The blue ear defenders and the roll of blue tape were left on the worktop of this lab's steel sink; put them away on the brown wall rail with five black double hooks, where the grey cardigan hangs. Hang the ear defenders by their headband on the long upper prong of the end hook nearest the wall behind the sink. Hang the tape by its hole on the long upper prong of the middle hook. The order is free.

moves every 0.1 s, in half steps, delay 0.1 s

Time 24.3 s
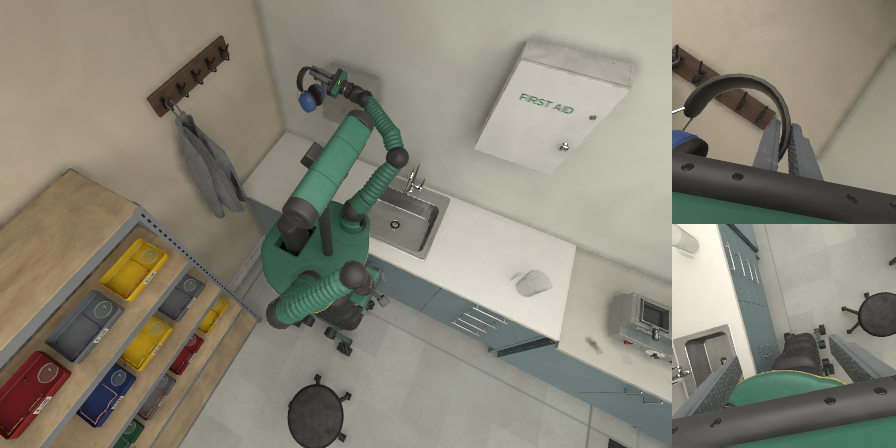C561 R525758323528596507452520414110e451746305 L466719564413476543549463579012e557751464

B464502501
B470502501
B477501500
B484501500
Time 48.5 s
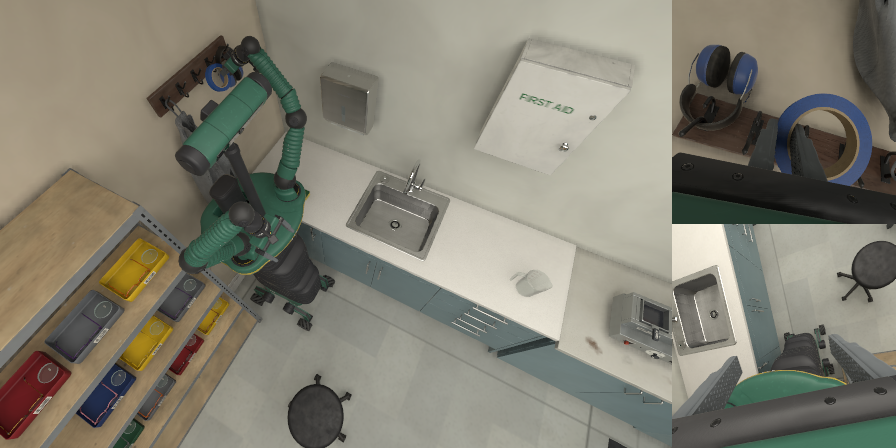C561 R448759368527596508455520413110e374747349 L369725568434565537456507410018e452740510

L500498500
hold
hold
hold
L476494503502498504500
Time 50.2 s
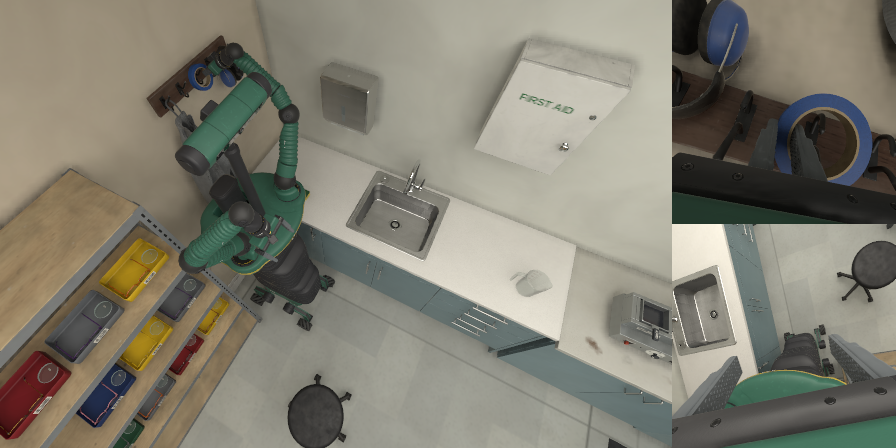C561 R447759368527596508455520413110e374747349 L344731578427556539457508410018e444742519

L485514508510500519500
L486512507512500523500
L488510505512498523500
L490506502510498519500
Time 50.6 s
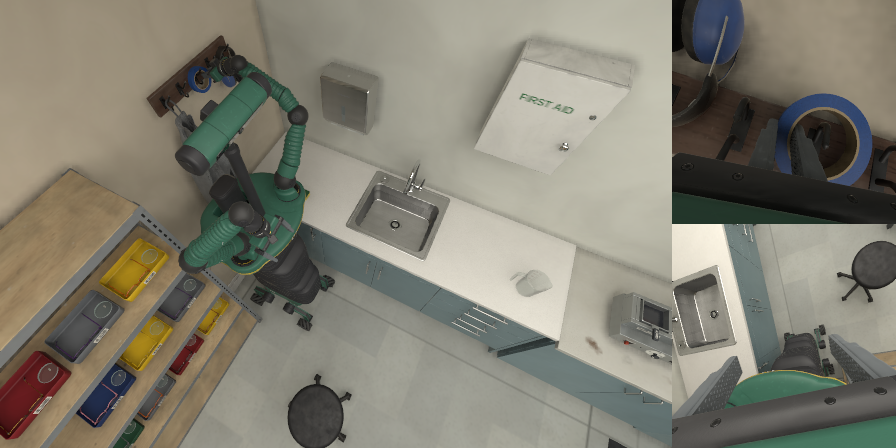C561 R447759368527596508455520413110e374747349 L341735580420543543456508411018e453745519

L492504501507500514500
L494502500503500508500
hold
hold
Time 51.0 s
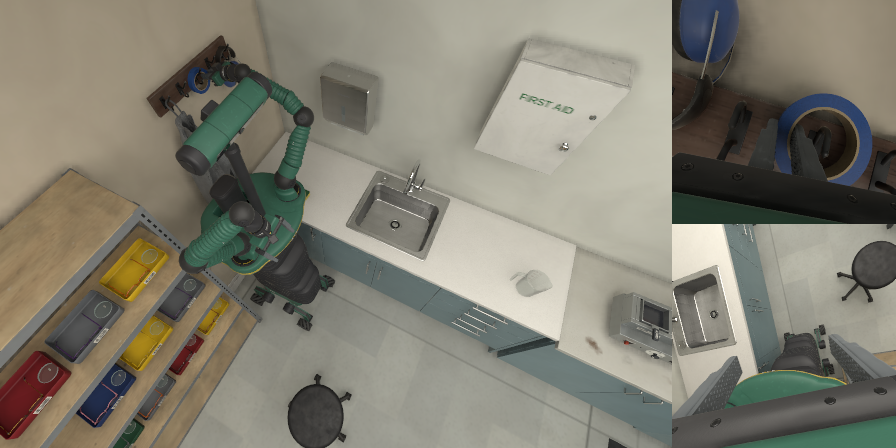C561 R448759368527596508455520413110e374747349 L340736580417533544456508411018e459747519

hold
L498498499498500499516
hold
L498498499
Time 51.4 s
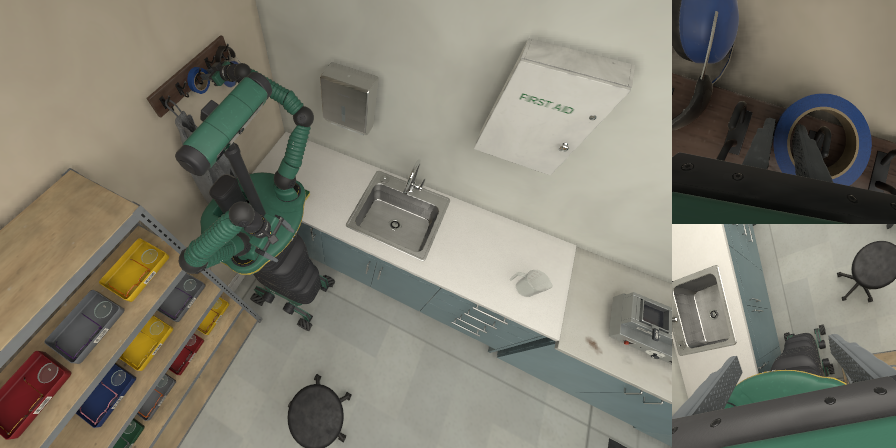C561 R448759368527596508455520413110e374747349 L340736580417534544456508411032e459747519

hold
L503496497
L518490489
L535484480
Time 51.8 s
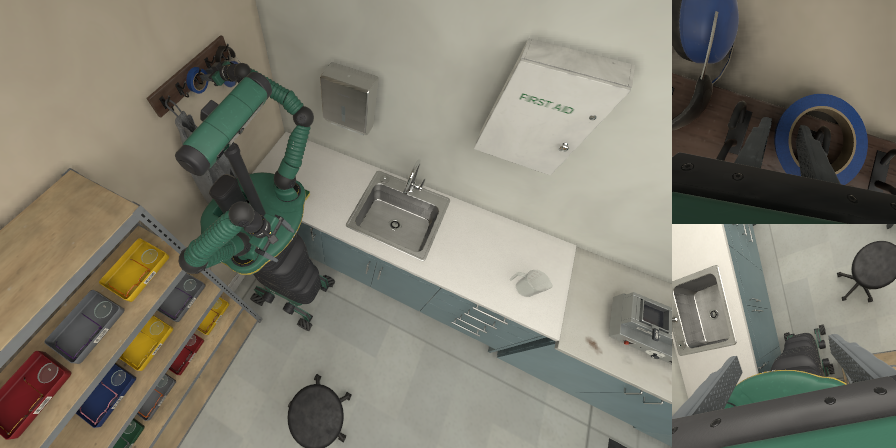C561 R447759368527596508455520413110e374747349 L340736580417534544456508411034e459747519

L550480472
L559478469500500500505
L568488464
L574500460500500500531
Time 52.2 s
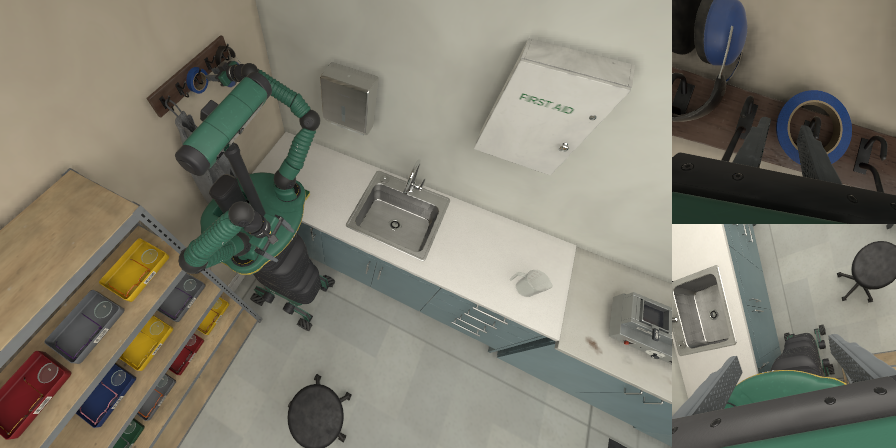C561 R448759368527596508455520413110e374747349 L351732574417534544455508411039e466749516

L575510459e566530469
L569516462498498499527e560532470
L556516469e547530479
L539510479
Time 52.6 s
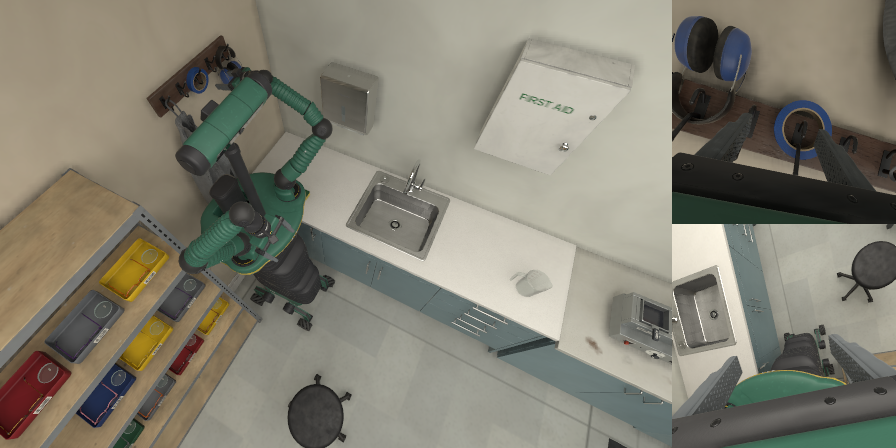C561 R448759368527596508455520413110e374746349 L366735566417533544455508411080e480755510

L518504489
hold
L494500500
L494500500501500498500
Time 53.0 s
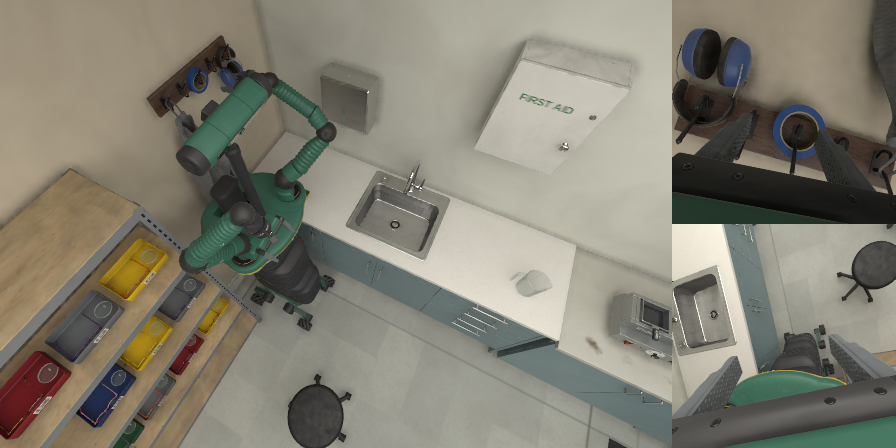C561 R448759368527596508455520413110e374747349 L370736564417534544456508411080e484758508

hold
hold
hold
hold
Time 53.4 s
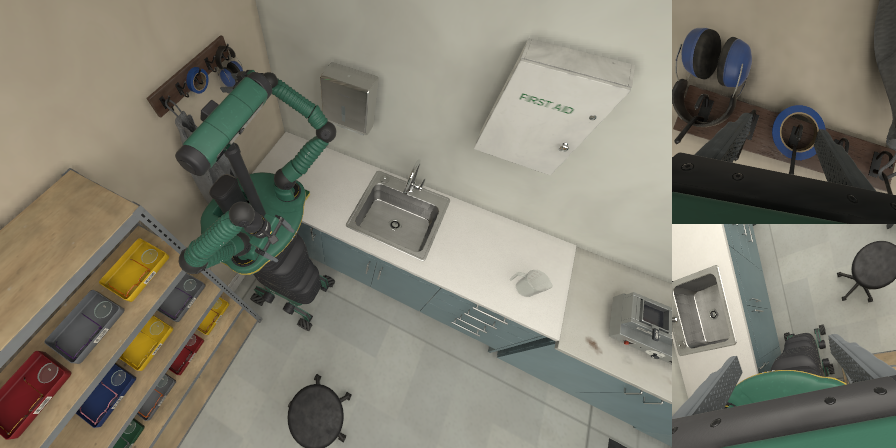C561 R448759368527596508455520413110e374747349 L370736564417534544456509411080e484758508

hold
hold
hold
hold
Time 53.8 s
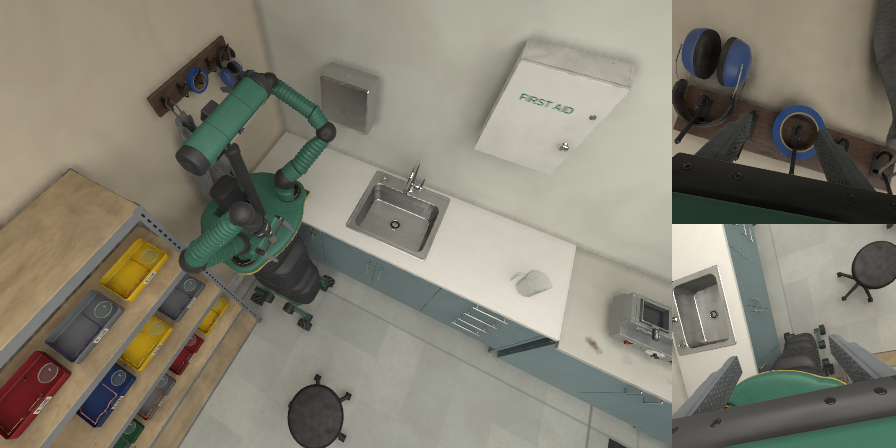C561 R448759368527596508455520413110e374747349 L370736564417534544456509411080e484758508

hold
hold
hold
hold
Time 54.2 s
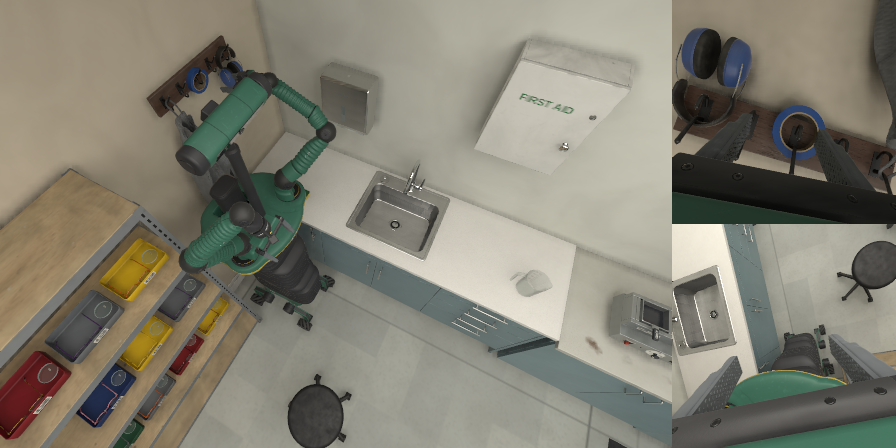C561 R448759368527596508455520413110e374747349 L370736564417534544456509411080e484758508

done
